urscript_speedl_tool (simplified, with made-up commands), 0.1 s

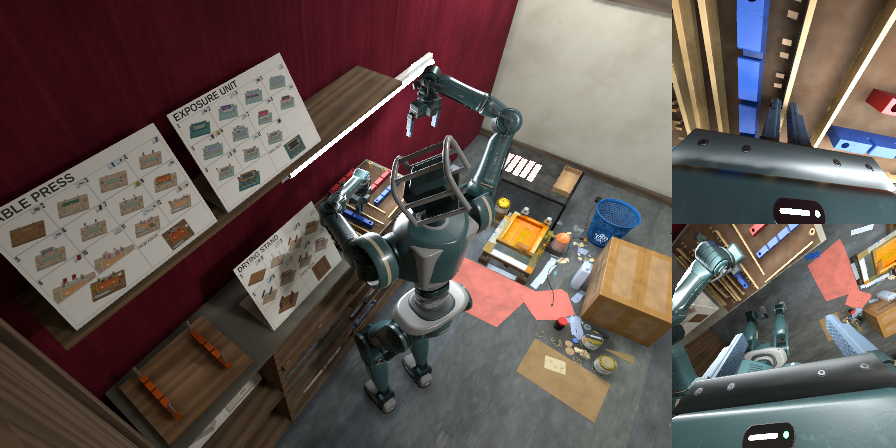R 313 932 1326, 0 100 0, 84 0 54, 110. L 93 1398 1348, 0 100 0, 61 0 79, 10. Base. Camera 1430, -1 74 67, 100 1 0

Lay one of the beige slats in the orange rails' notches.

right: speedl(in_tool([0.000, 0.000, 0.000, 0.00, 0.00, 0.00]), a=5)
right: rq_move(0)
left: speedl(in_tool([0.000, 0.000, 0.000, 0.00, 0.00, 0.00]), a=5)
left: rq_move(255)
set_base([0.000, 0.000, 0.00])
